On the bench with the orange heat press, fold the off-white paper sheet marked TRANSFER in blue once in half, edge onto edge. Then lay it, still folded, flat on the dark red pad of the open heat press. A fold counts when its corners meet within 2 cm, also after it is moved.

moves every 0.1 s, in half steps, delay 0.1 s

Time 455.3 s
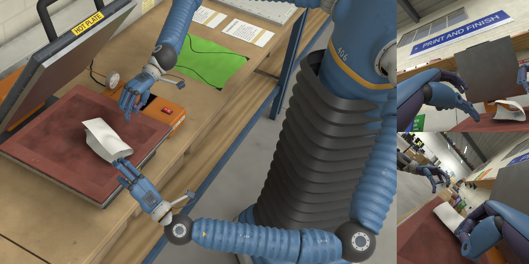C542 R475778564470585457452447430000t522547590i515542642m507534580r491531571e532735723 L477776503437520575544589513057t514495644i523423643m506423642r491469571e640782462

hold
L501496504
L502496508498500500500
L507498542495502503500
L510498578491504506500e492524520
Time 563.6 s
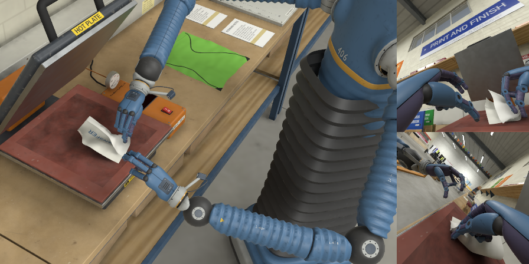C542 R475786549484589458468455417000t517531644i515548643m507535576r491532566e526728707 L483776513427523564545587521056t515494644i523423643m506423642r491469571e651794467

Ri500500499
Rt498502499i500498499r500500501
Rt498505499i500496498m500500499r500500499
Rt499508499i501493497m500500496r500501497
Rt499506500i501495498
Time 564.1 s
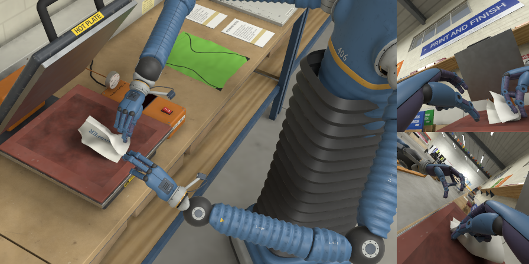C542 R475786549484589458468455417000t516532644i515548642m506535576r491532567e526728707 L483776513427523564545587521056t515494644i523423643m506423642r491469571e651794467

Rt499504500i501496499m500500496r500501496
Rt498503500i500497499
Ri500498500m500499498r500500499
Rt498502500m500499500r500499502
Ri500499500m500499501r500499503
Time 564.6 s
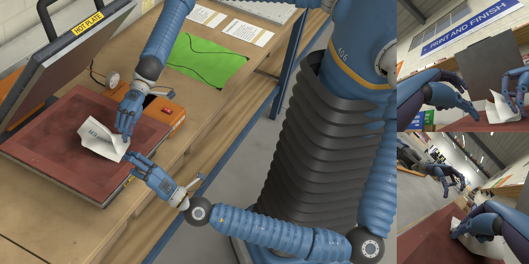C542 R475786549484589458468455417000t516532644i515548642m506536574r491533563e526728707 L483776513427523564545587521056t515494644i523423643m506423642r491469571e651794467

Rm500499502
Rr500500502
Rm500499502r500500502
Rt499501499
R502496502504500499500t499501500i500500499r500500502e496482489
R502496500508500498500t499501500i500502500m500500502r500499502e492462479
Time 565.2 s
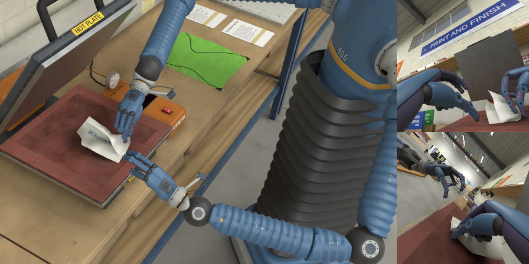C542 R475786549484589458468455417000t516531644i515548642m506535576r491532567e526727706 L483776513427523564545587521056t515494644i523423643m506423642r491469571e652794467

R500494498509500496500t499498500i500506500m500500503r500499503e488448470
R500494498511500496500t498500500i499503500
R502494498513500495500t498496500i499506500
R501490496513500495500t499499500i500502500
R501492496513500495500t499495500i500505500
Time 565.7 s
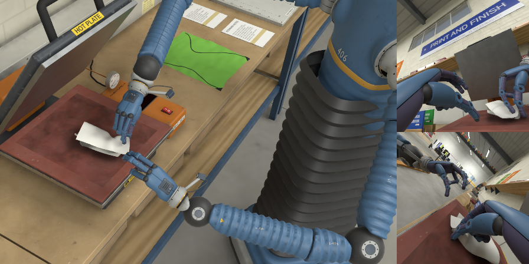C542 R474786548487594467467465412001t516529644i515554642m506535578r491531570e524716700 L483776513427523564545587521056t515494644i523423643m506423642r491469571e651795467

R501492496513500495500t499498500i500501500m500499502
R501490496513500495500t499495500i500504500
R501490496513500495500t499499500i500501500
R502488498513500495500t499496500i500505500
R501482496513500495500t499499500i500501500
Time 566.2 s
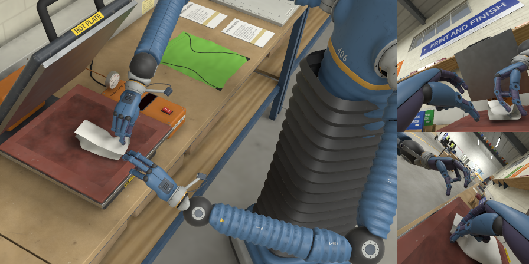C542 R474785547492597479466477409006t516525644i515558642m506534579r491531571e522709693 L483776513427523564545587521056t515494644i523423643m506423642r491469571e651795467

R500476498511500496500t499495500i500505500e498476472
R500470500510500498500t499493500i500506500e499478474
R502462500510500498500t499492500i500507500e500480480
R502462500509500496500e499484476
R500472500
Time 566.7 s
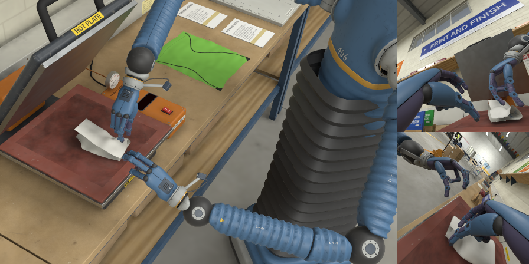C542 R474779547495599488465487407015t516519645i515565642m506534579r491531571e522704689 L483776513427523564545587521056t515494644i523423643m506423642r491469571e652794467

hold
hold
hold
R493486514493502514500t499498500i500501500
R483476524487504527500
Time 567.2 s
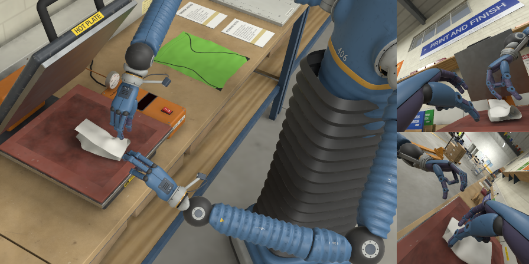C542 R473775547493599489465487407019t516516645i515567642m506533579r491531571e522701690 L483776513427523564545587521056t515494644i523423643m506423642r491469571e651794467

R474476530486504532500t499497500i500502500
R465484530486504530500
R452492533489504527500
R443500532491504524500
R439504531492504522500
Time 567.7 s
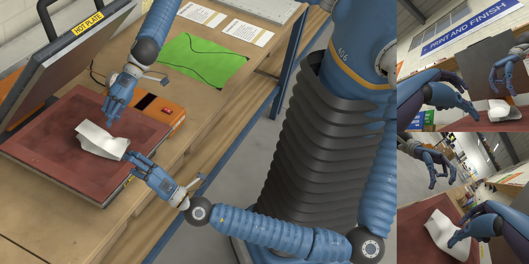C542 R460772554467592479467468411022t516514645i515569642m506533580r491531571e524704700 L483776513427523564545587521056t515494644i523423643m506423642r491469571e651794467

R439506533492506522500
R443506532492506522500
R453512528493504518500
R467516519496500511500
R484520510497500505500
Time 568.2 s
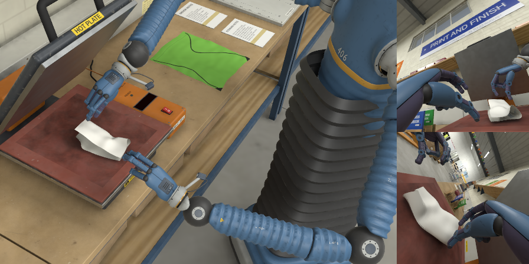C542 R446774561453585476470459414022t516514645i515569642m506533580r491531571e524715705 L483776513427523564545587521056t515494644i523423643m506423642r491469571e651794467

R493518504496500503500
R496514503t499500500i500499500
R498512502
R500510502498500502500
R501512504
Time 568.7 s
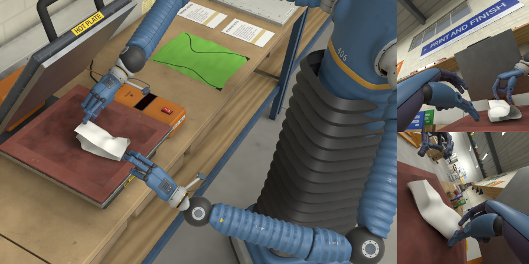C542 R444780561451583474471457415021t516515645i515568642m506534580r491531571e525722706 L483776513427523564545587521056t515494644i523423643m506423642r491469571e652794467

R499512504498498500500
hold
hold
hold
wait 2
R502500500i500499500
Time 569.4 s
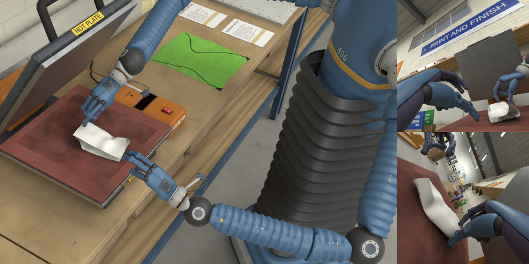C542 R444782561451583473472456415021t516515645i515568642m506534580r491531571e525723706 L483776513427523564545587521056t515494644i523423643m506423642r491469571e652794467

R502506498t499504500i500495499m501501499r500500499
R501508496t499500500i500499500m501501501r501500500
R499506496t499503500i500497500
R502504498502502500500t498501500i500499500m500500501
R502504498t498506500i500495499m500500499r499500499
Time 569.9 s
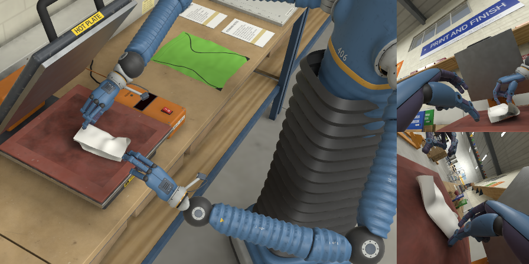C542 R443784560451583474472456415017t517517645i515565642m506534580r492531570e525725704 L483776513427523564545587521056t515494644i523423643m506423642r491469571e652794467

R502502498502500500500t498510500i500491497m500500496r499500496
R502502500t499511500i501490497
Rt499509500i501492498m501500496r500500496
Rt499508500i501494499m501500496r500501496
Rt499505500i500497501
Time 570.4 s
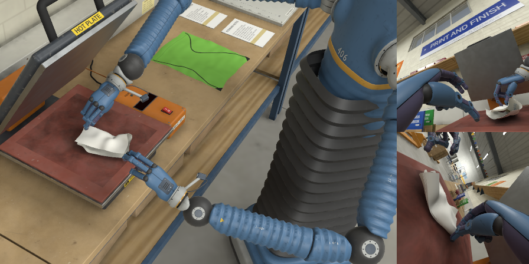C542 R443785559451584475471457414000t517529645i516554639m506535577r491532565e525725703 L483776513427523564545587521056t515494644i523423643m506423642r491469571e652794467

Rt498502499i499499501m500500496r500501497
Rt498499499m500500496r500501497
Ri500500501r500502498
Ri500500501r500501501
Rm500499498r500500503
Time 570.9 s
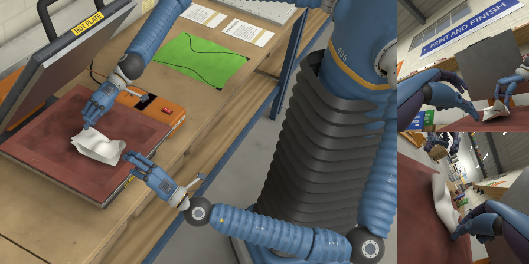C542 R443785559451584475471457414000t517529644i516553641m506536575r491534561e525725703 L483776513427523564545587521056t515494644i523423643m506423642r491469571e652794467

Rm500499500r500499504
Rm500499501r500499503
Rt498500500i499500501r500499503
Rm500499502
Rt498499500i499502501m500499505r500499505
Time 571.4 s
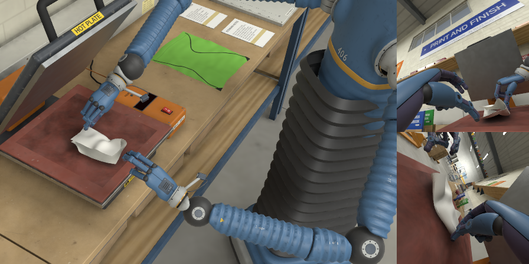C542 R443785559451584475471457414001t516528644i515554642m506535576r491532567e525725703 L483776513427523564545587521056t515494644i523423643m506423642r491469571e652794467

Rt499496500i500505500
Rt499494500i500506500m500500503
Rm500500502
hold
hold
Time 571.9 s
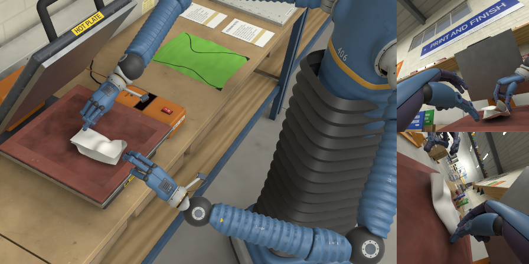C542 R443785559451584475471457414010t516523644i515561642m506535579r491532571e525725703 L483776513427523564545587521056t515494644i523423643m506423642r491469571e652794467

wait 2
R500498500501502496500t499501500i500498499
R500498498502504489500t499505500i501494498m501500500r500500499
R500498498502502489500t499501500i500498500m501500501r501500500
R498496502503502493500t499504500i500497501
R501498506499500496500t498504500i499498501
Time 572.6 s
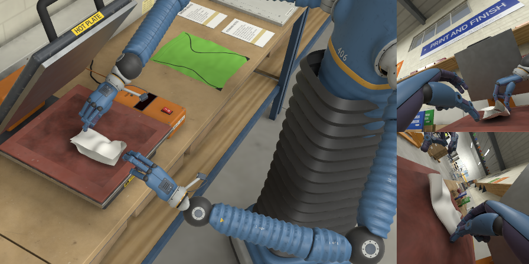C542 R443786558456587477467460414006t517525645i516557642m507535579r492532570e524720700 L483776513427523564545587521056t515494644i523423643m506423642r491469571e652794467

R501496506495500497500i500495500r499500500
R501500506493498497500t498504499i500494499r499500500
R501498504493498497500
R501498504494500499500t498504499i500497500
R503498504496500501500t498503500i500497499
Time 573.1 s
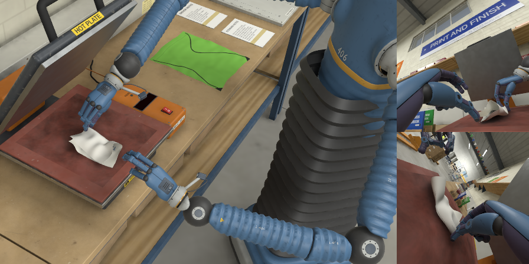C542 R443786559458587472467457416000t517530644i515551642m507535579r491531571e524721702 L483776513427523564545587521056t515494644i523423643m506423642r491469571e652794467

Rt499507500i501494498m500499499r500500498
Rt499511500i501489496m500500496r500500496
R502498502t499511499
Rm500500496r500501496
Rt499510499m500500496r500501496
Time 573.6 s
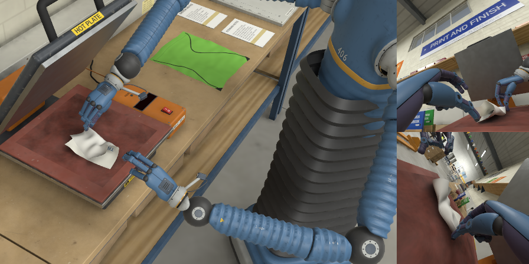C542 R443786559458586472467457416000t516532644i515549642m506536577r491532566e524722702 L483776513427523564545587521056t515494644i523423643m506423642r491469571e652794467

hold
Rt499509499i501492497r500500497
R503496504t499506500i501495498m500499499r500500501
R503494504502500500500t499502500i500500499m500499502r500499505
R503494504502498502500t499497500i500506500m500500502r500499507
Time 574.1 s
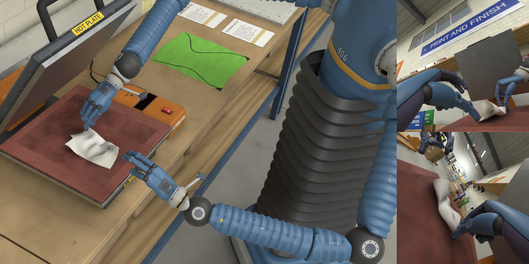C542 R443786559458587472467457416000t516531644i515549642m506536576r491532565e524721702 L483776513427523564545587521056t515494644i523423643m506423642r491469571e652794467

R503492504503496504500t499498500i500504501m500500502r500499506
R503492505503496504500t498494500i500507501m500499502
R503490505503496504500t498497500i499503501
R504492507503498504500t499495500i500505500
R504490507501498504500t499499500i500501500m500499502
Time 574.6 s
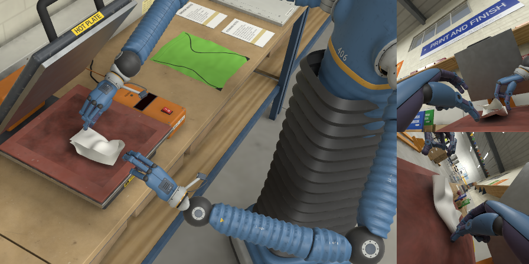C542 R443785560456586473471459414004t516527644i515556642m506535579r491531571e524718702 L483776513427523564545587521056t515494644i523423643m506423642r491469571e652794467

R506486507501500506500t499495500i500504500
R506484507t499498500i500501500
R508482507503502504500t499495500i500504500
R508478507503504504500t499499500i500501500
R509476506502506502500t499496500i500505500
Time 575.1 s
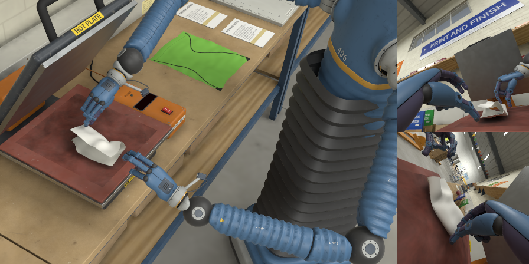C542 R444781561453585476471459413010t516522644i515561642m506534580r491531571e525719704 L483776513427523564545587521056t515494644i523423643m506423642r491469571e652794467

R511470504504506499500t499493500i500507500
R515460501505508493500t499491500i500508500
R520454498506512489500
R531452500509514486500
R539456502512514487500
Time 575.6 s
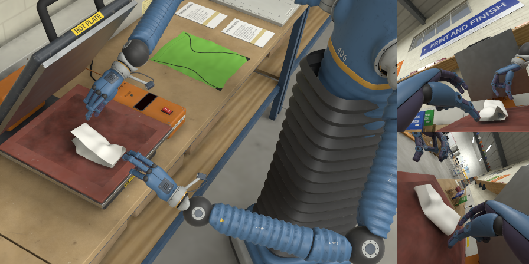C542 R449772561457589484461466415022t516514645i515569642m506534580r491531571e524710704 L483776513427523564545587521056t515494644i523423643m506423642r491469571e652794467

R527468503509510492500
hold
hold
hold
hold
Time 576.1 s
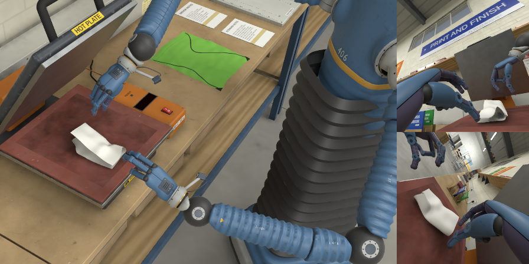C542 R452769562460591489456471415022t516514645i515569642m506534580r491531571e524706703 L483776513427523564545587521056t515494644i523423643m506423642r491469571e651794467

hold
hold
R502494502
hold
hold
hold
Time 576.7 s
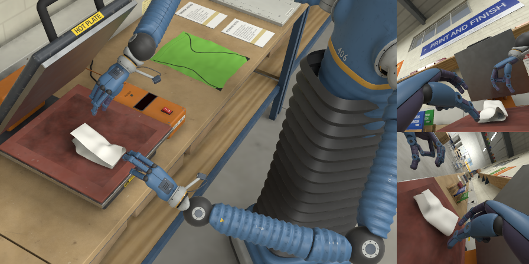C542 R452768561460591489456471415022t516514645i515569642m506534580r491531571e524706702 L483776513427523564545587521056t515494644i523423643m506423642r491469571e652794467

L483494475500506500500
L466494446500512500500
L459492431498514500500
R502498502 L459494433498514500500
L458490435500514500500
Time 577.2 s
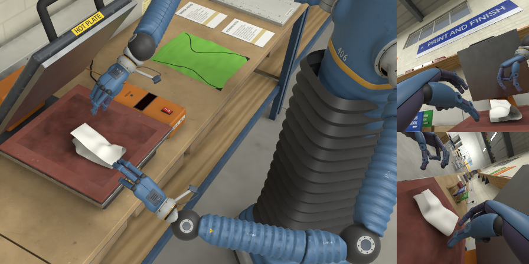C542 R452768561460591489456471415022t516514645i515569642m506534580r491531571e524706702 L476776502432523570546587517056t515494644i523423643m506423642r491469571e644786462

L460490435500514500500
L460492435500512500500
L461494441500512498500
L476494464
hold
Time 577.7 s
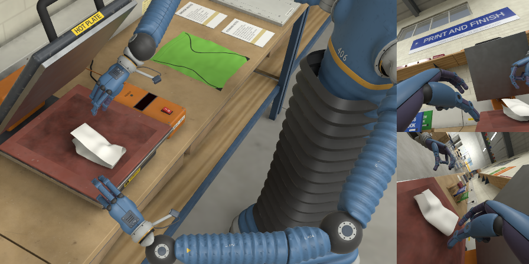C542 R452768561460591489456471415022t516514645i515569642m506534580r491531571e524706703 L465774485441522578548587511056t515494644i523423643m506423642r491469571e626771462

L502496502498500500500
hold
R502496502
R502500498
R500508482500498498500
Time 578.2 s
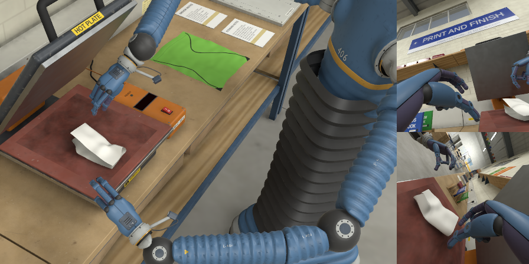C542 R453769561460591489456471415022t516514645i515569642m506534580r491531571e524706702 L466774485441523578548587511056t515494644i523423643m506423642r491469571e626771462

R498516464502496498500
R499522455503496495500
R497524458503496495500
R495522475501496496500
R494522491499496496500t499500500
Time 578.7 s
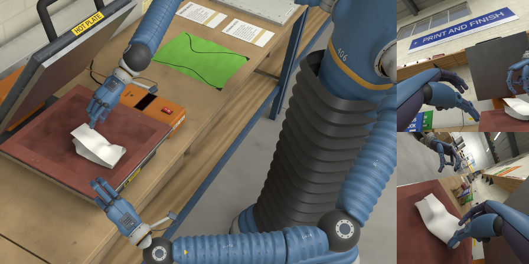C542 R451775551464593490458474413022t516514645i515569642m506534580r491531571e522707691 L465775484441523578548587511056t515494644i523423643m506423642r491469571e625771462

R494520501499496494500
R495518503499498494500
R496514503e498508482 L501496504
R498514502498500498500t499500500i500499500e499510488
R498512502497500496500
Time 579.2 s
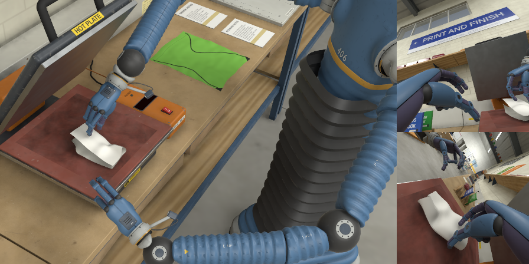C542 R450781550468594488459475412022t516514645i515569642m506534580r491531571e522709689 L465775485441523578548587511056t515494644i523423643m506423642r491469571e626771462

R498508502t499501500 L502492502
R501510504t499502500i500496499
R501508504498498498500t499507500i500492498m501501497r500501497
Rt499500500i499500500m501500500r501500500
R500498502i500503501r500500501
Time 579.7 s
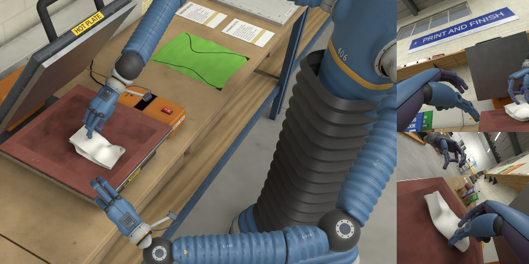C542 R449784550470594487459474413015t516519645i515563641m506535579r491532569e522710689 L465775485441523578548587511056t515494644i523423643m506423642r491469571e626771462

hold
hold
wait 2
R503498505
hold
hold
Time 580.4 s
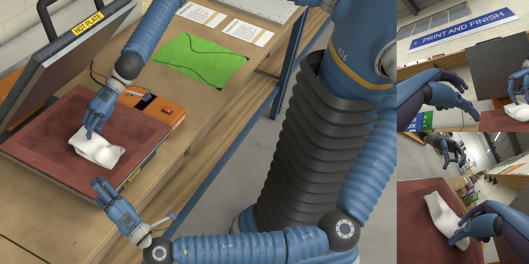C542 R449784551470594487459474413019t517516645i515567642m506534580r491531571e522711689 L465775485441523578548587511056t515494644i523423643m506423642r491469571e626771462

hold
hold
R502500502i500499500
R500502502t498504500i500495499m500500499r500500498
R500504502t498500500i500498500m500500501r500500499
R502502502t498503500i500496500
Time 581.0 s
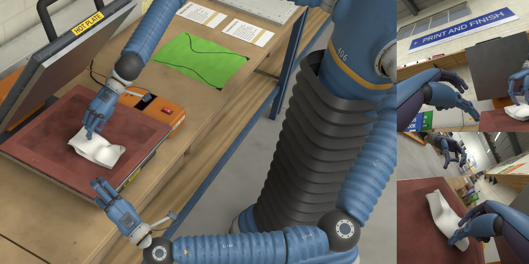C542 R449785550470594487459474413016t516518645i515564642m506534580r491531570e522711689 L465775485441523578548587511056t515494644i523423643m506423642r491469571e626771462

R505502503t498503499i499497500m500500501r500500501
R505500505496500503500i500495500
R503500505495500503500t499504500i500496500
R503498505493498504500t499505500i500495500
R505496505491498504500t499505500
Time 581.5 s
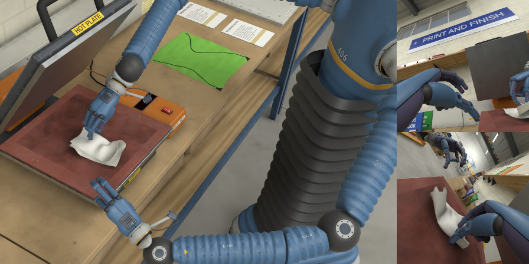C542 R449786551468593483460471413010t516521645i515560643m506534580r491531571e522714691 L465775485441523578548587511056t515494644i523423643m506423642r491469571e626771462

R505498505493498504500
R503498505495498503500t499501500i500497499
Rt499506500i501493498m500500498r500500498
Rt499510500i501489496m501500496r500500496
R502496502t499511500i501490496
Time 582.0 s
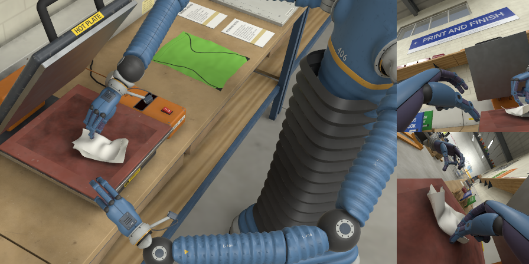C542 R450786551466592479461466414005t516525645i516555642m506535579r491531570e523717693 L466775485441523578548587511056t515494644i523423643m506423642r491469571e626771462

Rt499510500i501491497m500500496r500501496
Rm500500496r500501496
hold
Rt499507499m501500496r500501497
Rt499506499i500494498r500501497
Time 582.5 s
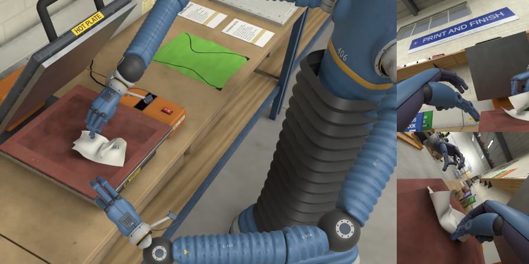C542 R450785551466592479461466414001t517529645i516553641m506535576r491532563e523717693 L465775485441523578548587511056t515494644i523423643m506423642r491469571e626771462

Rt499504500i500495499r500501497
Rt498503500i500496499m500500496r500501498
Rt498502500r500501500
Rt498500500i500498500r500500502
Rm500499498r500499504
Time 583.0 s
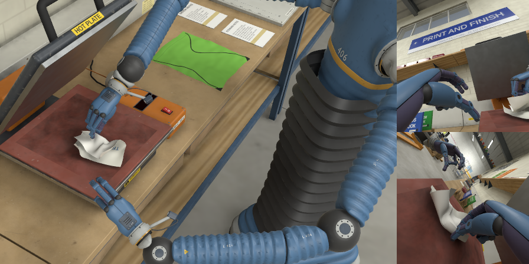C542 R450786551466592479461466414000t516529645i515552642m506536575r491534561e523717693 L465775485441523578548587511056t515494644i523423643m506423642r491469571e626771462

Rt499500500i500499500m500499500r500498504
Rm500499501r500499504
Rt499500500m501499501r500499503
Rm501499502
Rr500500502
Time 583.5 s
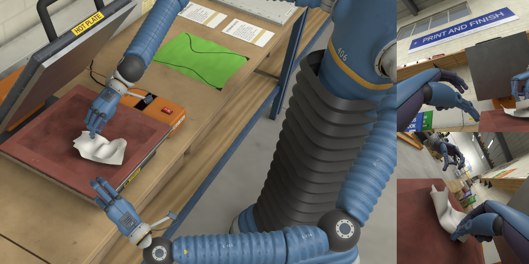C542 R450786551466592479461467414001t517528645i515552642m507535576r491532566e523717693 L465775485441523578548587511056t515494644i523423643m506423642r491469571e626771462

hold
hold
R503498504495500503500t498502499i500498499m500500502
R503498504491498506500t498507500i500494498m500499500r500500499
R503500505487496507500t499511499i501491496m500500496r500501496
R505498503487496507500i501490496
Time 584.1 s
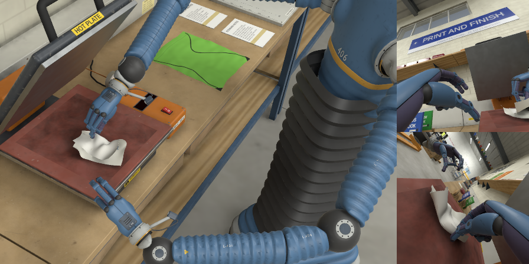C542 R450786551464589474464461416000t517530645i515551642m506535576r491533566e523722696 L465775485441523578548587511056t515494644i523423643m506423642r491469571e626771462

R503500505489498504500t499510499r500501496
R501498506491498504500t499509499i502490496m500500496r500501497
Rt498509500i501490497r500501497
Rm500500496r500501497
Rt499509499r500501497
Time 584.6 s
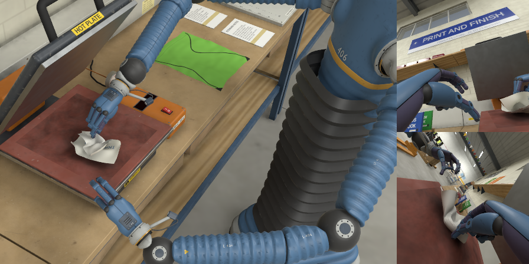C542 R450786551461587468466454418000t517532644i515549641m506536573r491534561e525728699 L466775485441523578548587511056t515494644i523423643m506423642r491469571e626771462

Rm501500496r500501497
hold
Rt499510499
Rt499508500i502493498m500500496
Rt498506500i501494498
Rt498504500i500496499r500499502
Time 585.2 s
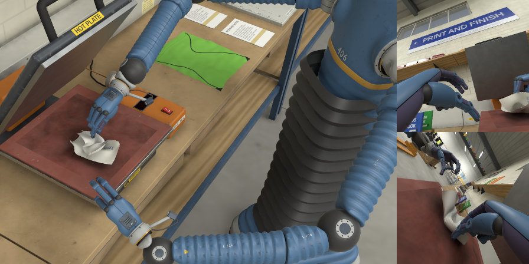C542 R450786551461587468466454418000t517532644i515549642m507536572r491535558e525728699 L465775485441523578548587511056t515494644i523423643m506423642r491469571e626771462

Rt498503500i500497499m500499499r500499504
Rm500499501r500498505
Rt499502500
R502496502502500500500i500499499m500499502r500499504
R502496502505498497500t498500500i500502500m500500503r500498505
